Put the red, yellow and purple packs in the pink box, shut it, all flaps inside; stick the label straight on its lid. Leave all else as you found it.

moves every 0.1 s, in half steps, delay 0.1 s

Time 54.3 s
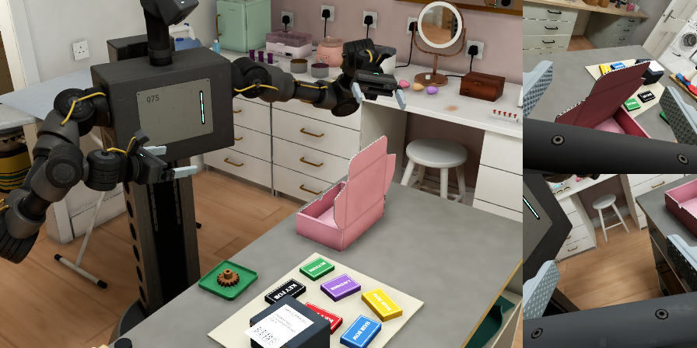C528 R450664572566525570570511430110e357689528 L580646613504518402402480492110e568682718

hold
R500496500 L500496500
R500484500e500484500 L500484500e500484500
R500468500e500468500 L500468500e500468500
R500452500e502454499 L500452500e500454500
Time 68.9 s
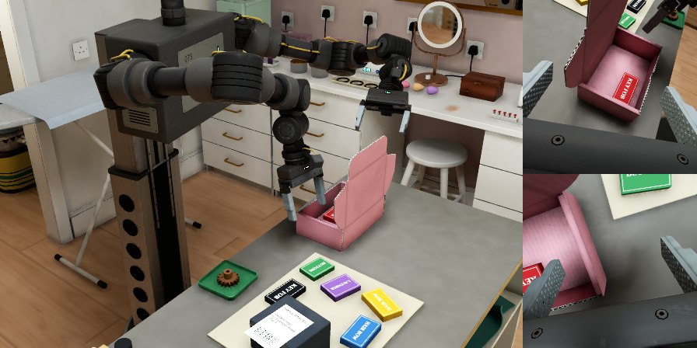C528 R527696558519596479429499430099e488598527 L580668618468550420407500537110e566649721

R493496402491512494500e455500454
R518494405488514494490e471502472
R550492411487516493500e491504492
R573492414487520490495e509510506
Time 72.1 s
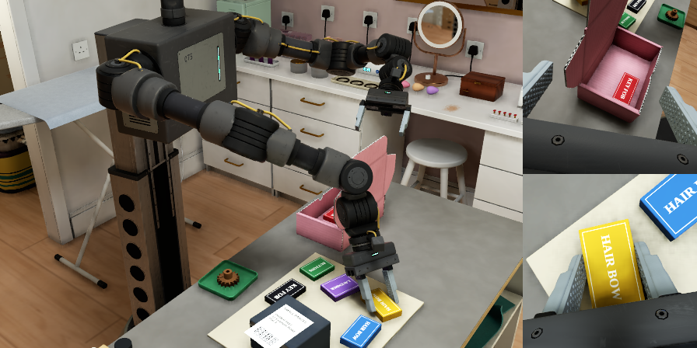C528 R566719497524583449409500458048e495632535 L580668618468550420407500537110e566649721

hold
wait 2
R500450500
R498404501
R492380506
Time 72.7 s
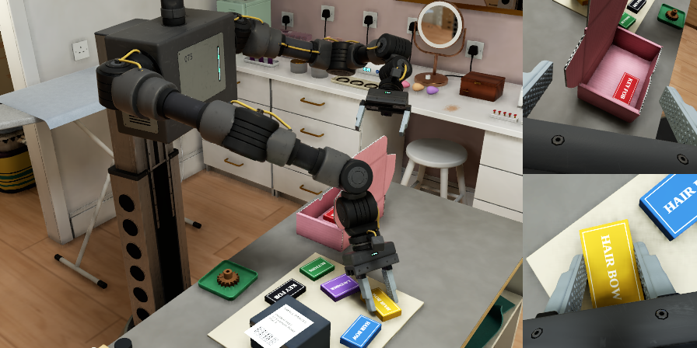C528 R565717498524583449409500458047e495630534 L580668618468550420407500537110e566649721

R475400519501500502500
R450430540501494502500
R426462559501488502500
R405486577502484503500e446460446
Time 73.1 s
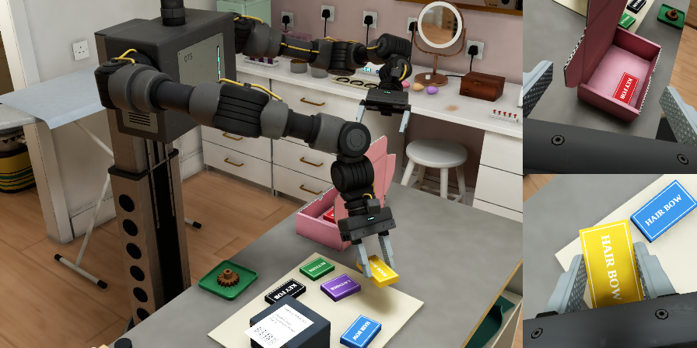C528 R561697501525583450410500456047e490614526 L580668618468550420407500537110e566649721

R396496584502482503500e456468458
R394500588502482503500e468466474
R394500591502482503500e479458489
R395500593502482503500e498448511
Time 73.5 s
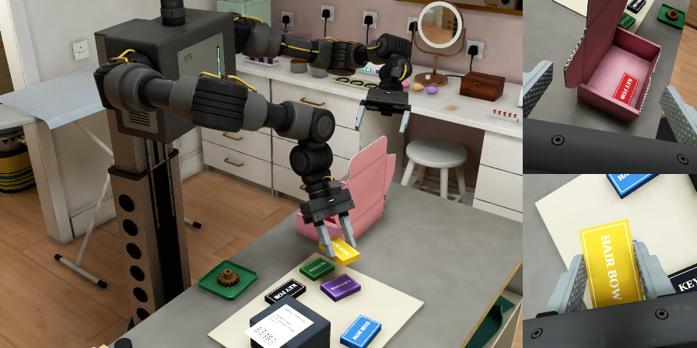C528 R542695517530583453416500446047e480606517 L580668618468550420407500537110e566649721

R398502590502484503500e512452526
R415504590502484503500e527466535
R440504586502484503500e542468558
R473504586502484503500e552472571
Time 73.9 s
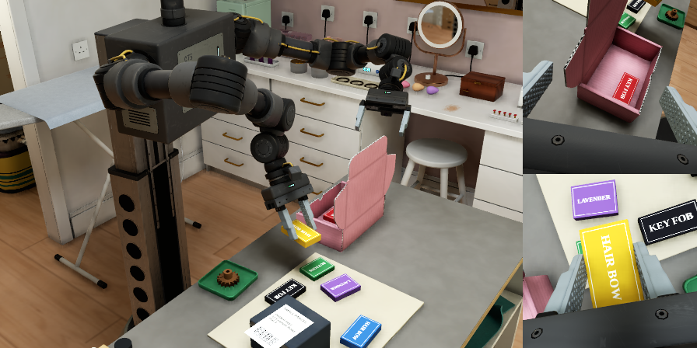C528 R522695535535584458423500436047e482598521 L580668618467550420407500537110e566649721

R504506585501486502500
R539508584501488502500
R566510580501490502500
R588510579501490502500
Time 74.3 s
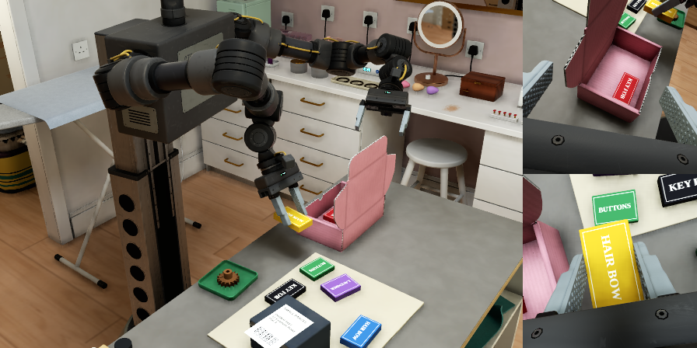C528 R522696552537585463430500429047e492595535 L580668618468550420407500537110e566649721

R598510579501488502500
R603510580503488500500e537520565
R597508574502488499500e534518567
R565504549
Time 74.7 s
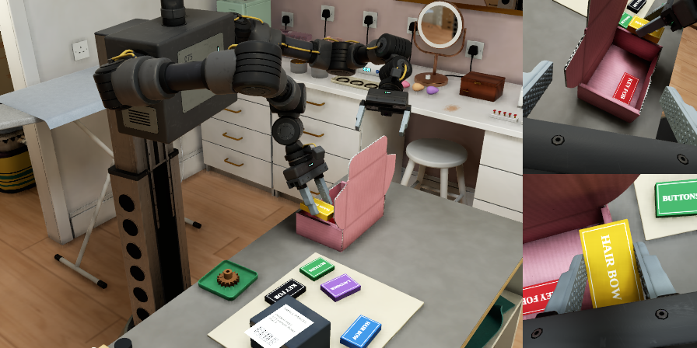C528 R540698568538586466435499424047e500599547 L580668618468550420407500537110e566649721

R526502521
hold
hold
hold
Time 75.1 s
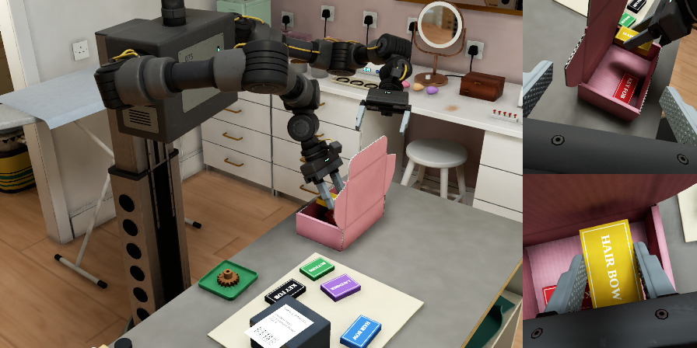C528 R549699574540586467437500422047e503601553 L580668618468550420407500537110e566649721

hold
R504534499
R508566497
R508588494
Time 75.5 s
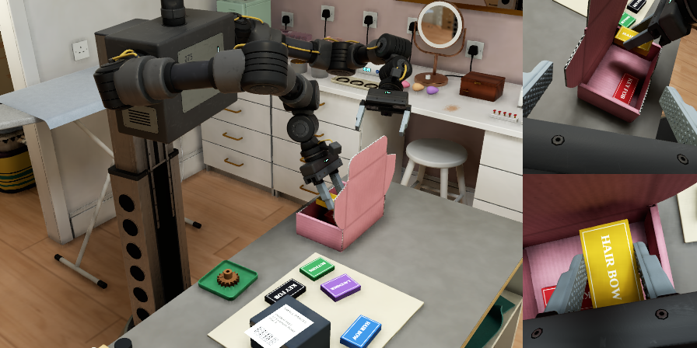C528 R549701574540586467437500422047e504602553 L580668618468550419407500537110e566649721

R508582494
R503564498
R500540500500500500512
R498518501
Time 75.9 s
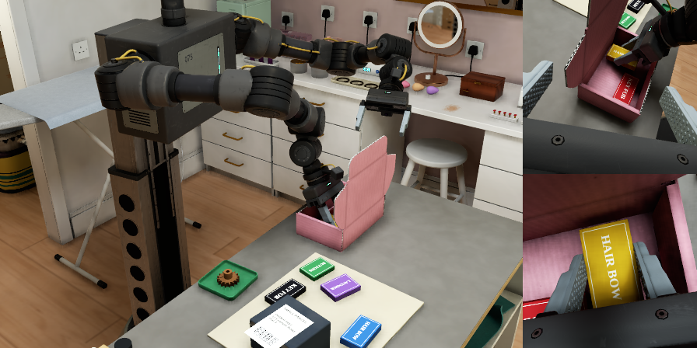C528 R551717573540586467437500422047e505616554 L580668618468550420407500537110e566649721

R500506500
hold
hold
hold
R497460502
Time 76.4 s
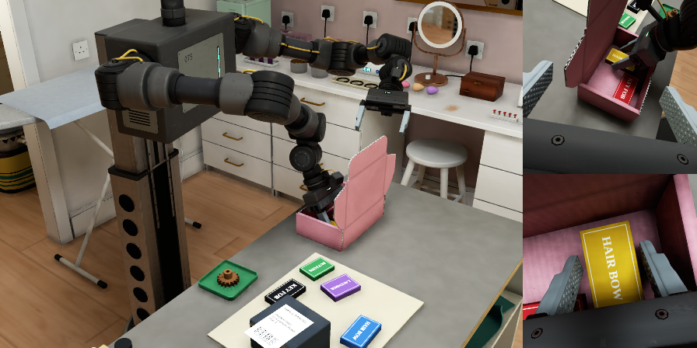C528 R551719573540586467437499422059e506618554 L580668618468550420407500537110e566649721

R494420502
R493394500
R487404493
R471426469500502500500
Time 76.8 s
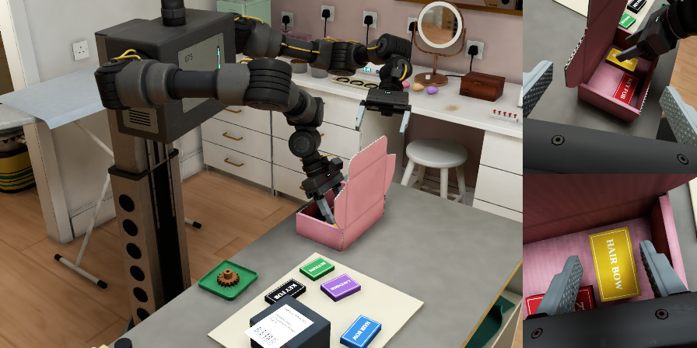C528 R550707573540586467437500422059e504608553 L580668618468550420407500537110e566649721

R455454441500506500500
R437478415500508500500
R426490400499508498500
R422498394499508498500
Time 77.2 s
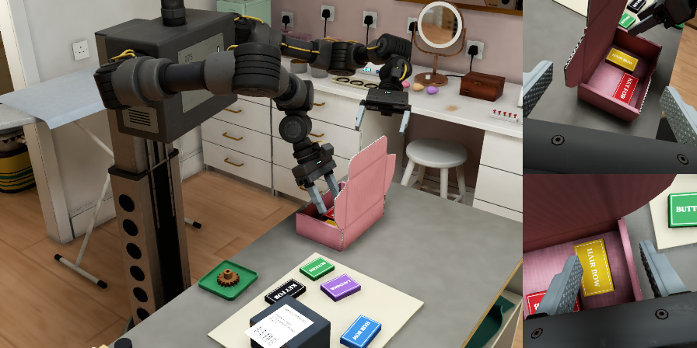C528 R542696563539585466435500424059e498599542 L580668618468550419407500537110e566649721

R424498394499510498503e436486416
R445496398498512501500e435492421
R470494402497512500522e439494433
R512492407499518498500
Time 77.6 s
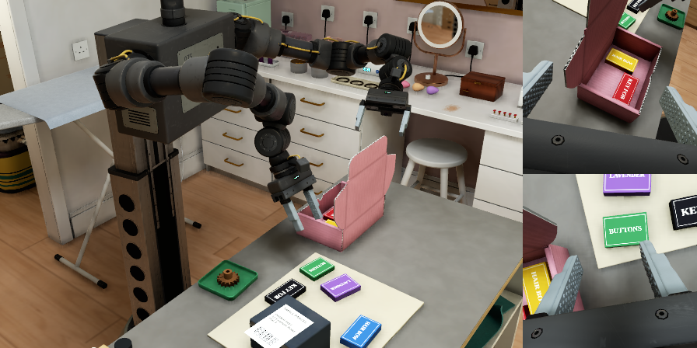C528 R527695542538585463430500428063e485597525 L580668618468550420407500537110e566649721

R547490414498526497520
R567496426498528497500
R568510441496524498500
R548540464498516497500
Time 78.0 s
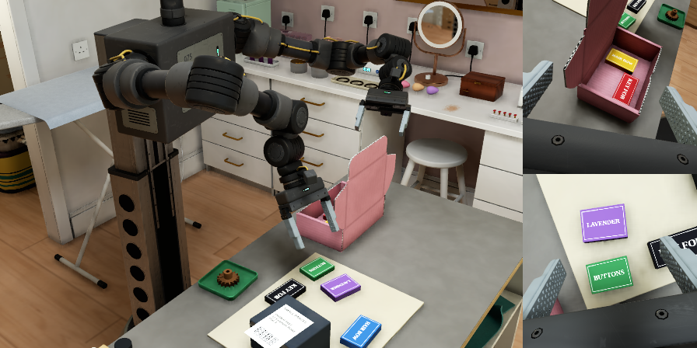C528 R534694525533584457420500440097e480598519 L580668618468550420407500537110e566649721

R524562482499506498500
R505552496
hold
R500502503
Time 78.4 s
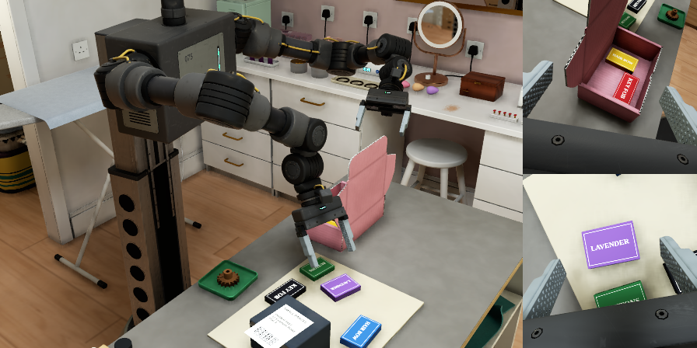C528 R540703519530583454416500446097e484607520 L580668618468550420407500537110e566649721

hold
hold
hold
R507524490e501532494
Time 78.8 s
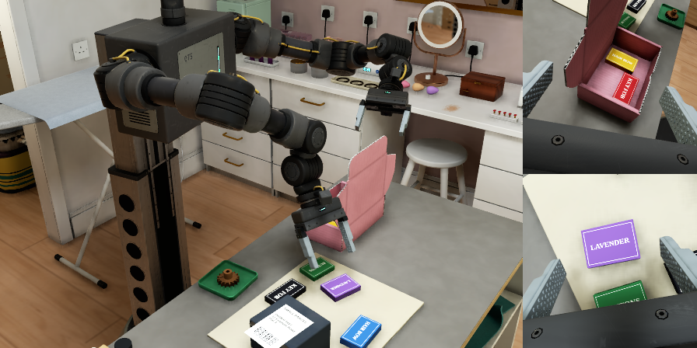C528 R540703520531583454416500445097e484607520 L580668618468550420407500537110e566649721

R514548482e499560488
R516564475e500568490
R519560475499500498500
R512550483
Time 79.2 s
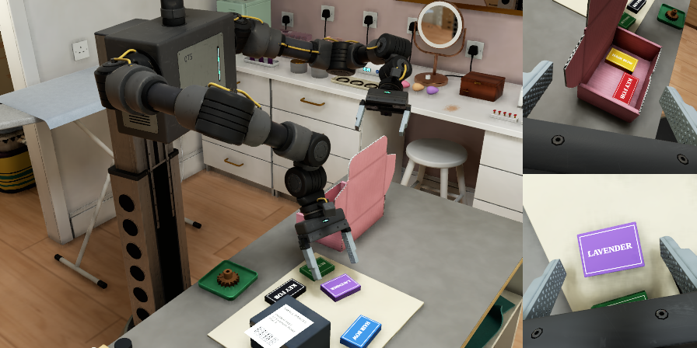C528 R543711517530583454416500446097e483616519 L580668618468550420407500537110e566649721

R507534492
R500518497
hold
R500500500500500500500
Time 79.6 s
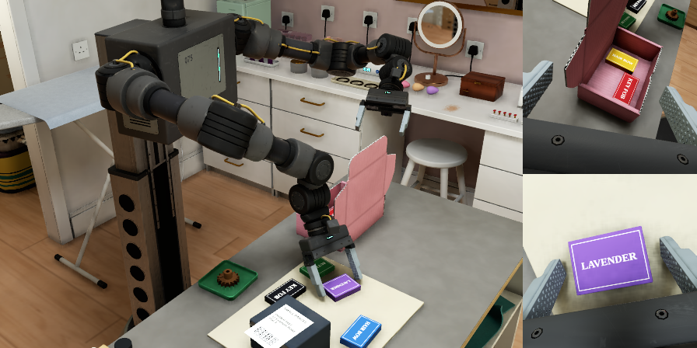C528 R544719514531583453416500446097e484622519 L580668618468550420407500537110e567649721

R501500502500500500462
hold
hold
hold
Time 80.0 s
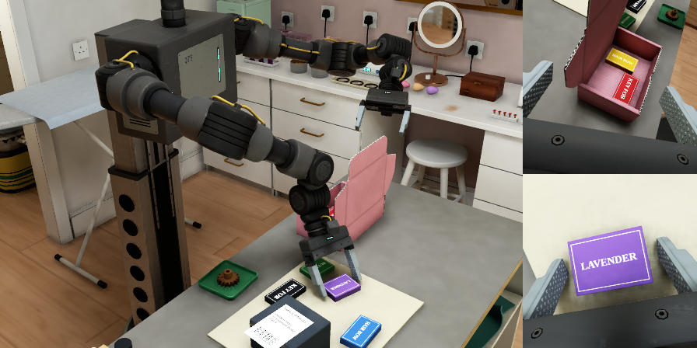C528 R544719514531583453416500445084e484622520 L580668618468550420407500537110e567649721

hold
hold
hold
hold
R499454498
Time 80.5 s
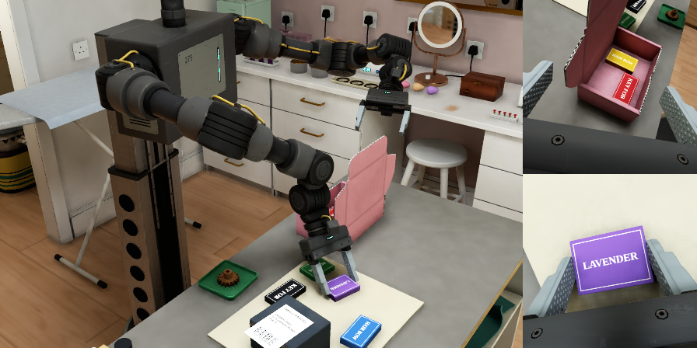C528 R544719514531583453416500445072e484622520 L580668618468550420407500537110e567649721

R497410500
R492386506
R478402517501500502500
R458428534500494503500e481438492
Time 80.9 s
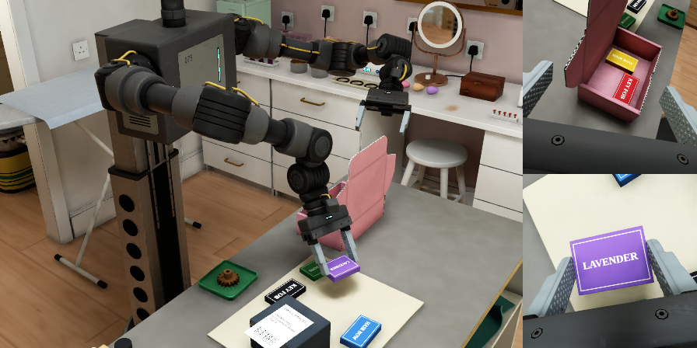C528 R543703515531583453416501445072e482613518 L580668618468550420407500537110e567649721

R437458556500486503500e485454494
R417482573498482501500e490468497
R409494582500482500500e507464515
R419500585500482500500e523466530
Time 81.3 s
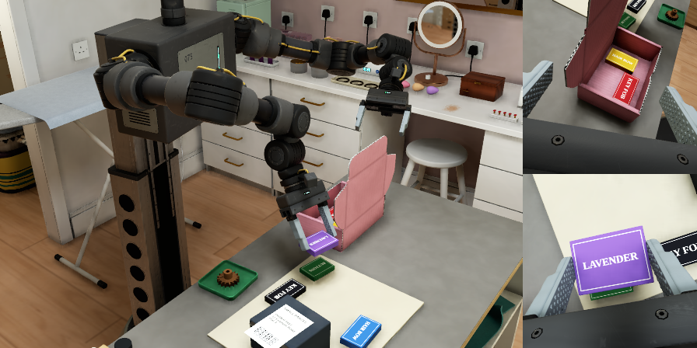C528 R530695527535583456422500438072e479603516 L580668618468550420407500537110e566649721

R438500587501482502500e541462554
R467504588500484503500e558466576
R493504586500488503500e564478587
R523504583500492500500e560494585
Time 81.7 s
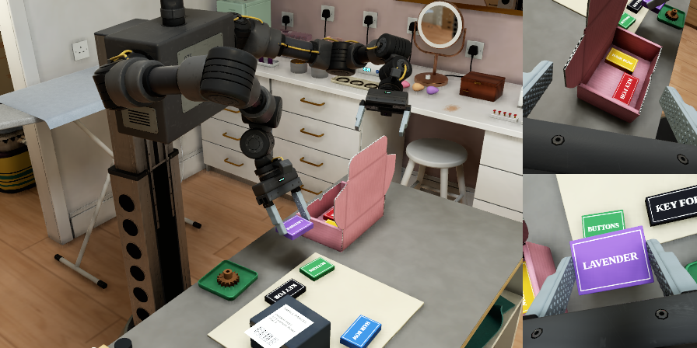C528 R520695544540583460430500429072e486596526 L580668618468550420407500537110e566649721

R549506584500494500500
R570506582500494500500
R585506581501494502500
R592506581502494499500
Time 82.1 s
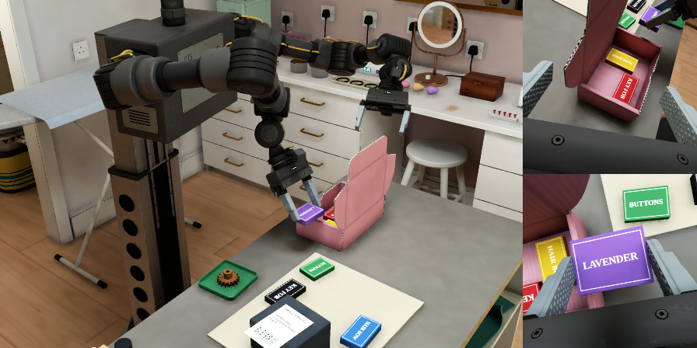C528 R530696560541583462433499426072e497596542 L580668618468550420407500537110e566649721

R592506581502494499500
R593506582502494499500e533518580
R593506582500494500500
R593506582499494498500
